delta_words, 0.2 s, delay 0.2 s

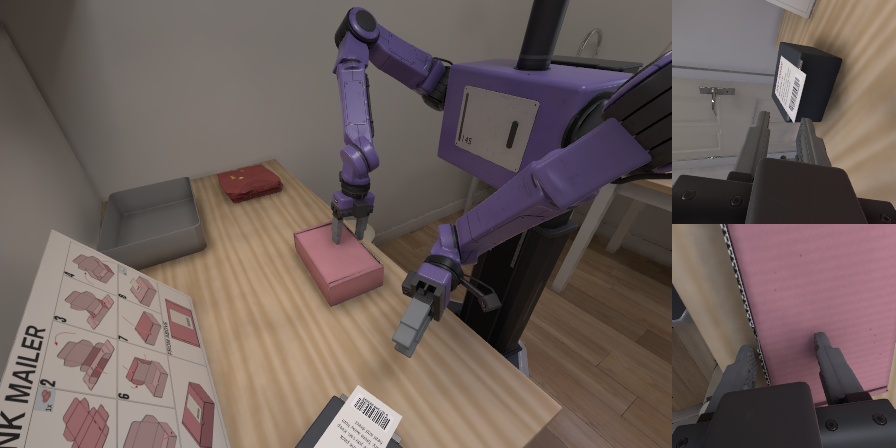R 9 480 641, -15 99 -8, -88 -17 -45, 59. L 87 426 288, -58 31 -76, 19 95 24, 29. Base. Camera 550, -3 57 82, 100 5 0

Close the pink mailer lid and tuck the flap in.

R left 21 up 31 away 11 tipright 1 close 16 L left 21 down 29 near 29 tipnear 5 tipleft 3 B500500500
